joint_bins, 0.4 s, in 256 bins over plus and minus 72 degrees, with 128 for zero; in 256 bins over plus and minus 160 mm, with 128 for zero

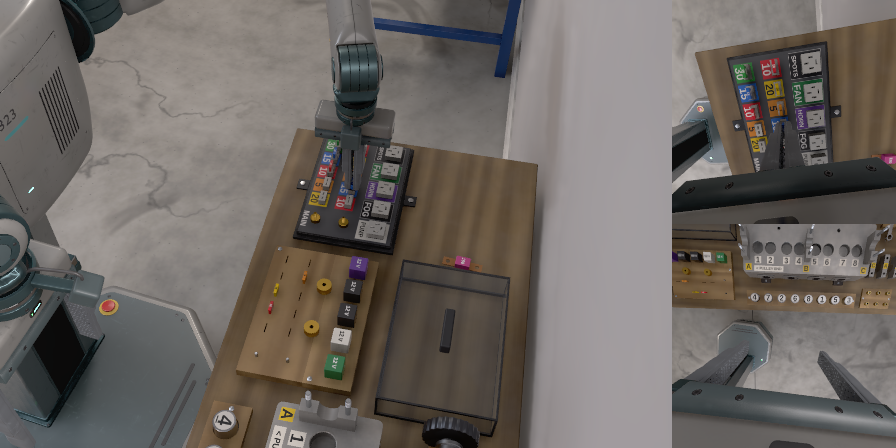R joints 126 70 -90 128 -58 109 -117, 382 -365 316, 0 0 -100, 0 -100 0, 128. L joints 95 52 -107 119 -93 77 -18, 521 273 26, -1 0 -100, 99 11 -1, 4. Torso joints 669. Camera 798 -664 1085, -20 60 -77, 95 32 0

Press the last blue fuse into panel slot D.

128 128 128 128 128 128 128 255 127 128 128 128 128 128 128 37 128
